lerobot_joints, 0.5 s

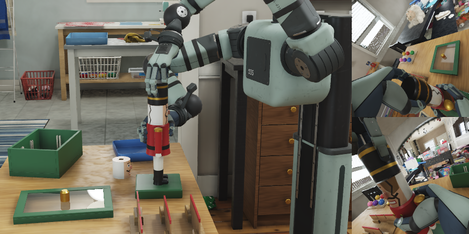R joints 76 23 60 118 -48 54 -42, 464 101 158, 26 93 -25, 96 -27 1, 50, tips 13 8 105, 18 71 105, 3 72 106, -10 72 102. L joints 151 -3 50 108 71 -27 48, 463 100 271, 0 1 -100, -65 -76 -1, 46, tips 13 -10 104, 20 -69 105, 5 -69 105, -8 -36 47. Torso joints 714. Base. Camera 839 1337 530, -31 -92 -25, -95 32 0
{"right_j1.pos": 75.8, "right_j2.pos": 22.7, "right_j3.pos": 60.0, "right_j4.pos": 118.4, "right_j5.pos": -47.5, "right_j6.pos": 54.0, "right_j7.pos": -42.3, "right_grip.pos": 63, "right_thumb_x.pos": 13.2, "right_thumb_y.pos": 8.4, "right_thumb_z.pos": 104.6, "right_index_x.pos": 18.0, "right_index_y.pos": 71.0, "right_index_z.pos": 105.4, "right_middle_x.pos": 2.9, "right_middle_y.pos": 71.9, "right_middle_z.pos": 105.7, "right_ring_x.pos": -10.1, "right_ring_y.pos": 72.2, "right_ring_z.pos": 102.0, "left_j1.pos": 150.8, "left_j2.pos": -3.1, "left_j3.pos": 49.9, "left_j4.pos": 107.8, "left_j5.pos": 70.7, "left_j6.pos": -27.1, "left_j7.pos": 48.1, "left_grip.pos": 57, "left_thumb_x.pos": 12.5, "left_thumb_y.pos": -10.4, "left_thumb_z.pos": 104.4, "left_index_x.pos": 20.3, "left_index_y.pos": -69.1, "left_index_z.pos": 105.3, "left_middle_x.pos": 4.9, "left_middle_y.pos": -69.1, "left_middle_z.pos": 105.3, "left_ring_x.pos": -8.4, "left_ring_y.pos": -35.7, "left_ring_z.pos": 47.2, "t1.pos": 714.5, "forward.pos": 0.0, "left.pos": 0.0, "turn_left.pos": 0.0}

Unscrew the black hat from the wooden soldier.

{"right_j1.pos": 75.8, "right_j2.pos": 22.5, "right_j3.pos": 60.0, "right_j4.pos": 118.3, "right_j5.pos": -47.5, "right_j6.pos": 54.2, "right_j7.pos": -42.2, "right_grip.pos": 44, "right_thumb_x.pos": 15.9, "right_thumb_y.pos": 41.4, "right_thumb_z.pos": 97.4, "right_index_x.pos": 18.1, "right_index_y.pos": 53.1, "right_index_z.pos": 102.6, "right_middle_x.pos": 2.8, "right_middle_y.pos": 61.0, "right_middle_z.pos": 104.3, "right_ring_x.pos": -9.7, "right_ring_y.pos": 67.4, "right_ring_z.pos": 101.7, "left_j1.pos": 153.7, "left_j2.pos": 4.7, "left_j3.pos": 49.9, "left_j4.pos": 116.9, "left_j5.pos": 62.3, "left_j6.pos": -16.1, "left_j7.pos": 35.8, "left_grip.pos": 65, "left_thumb_x.pos": 12.3, "left_thumb_y.pos": -5.8, "left_thumb_z.pos": 104.4, "left_index_x.pos": 20.4, "left_index_y.pos": -73.7, "left_index_z.pos": 105.4, "left_middle_x.pos": 4.9, "left_middle_y.pos": -73.6, "left_middle_z.pos": 105.3, "left_ring_x.pos": -8.3, "left_ring_y.pos": -35.7, "left_ring_z.pos": 47.1, "t1.pos": 714.5, "forward.pos": -0.2, "left.pos": -0.2, "turn_left.pos": 0.0}
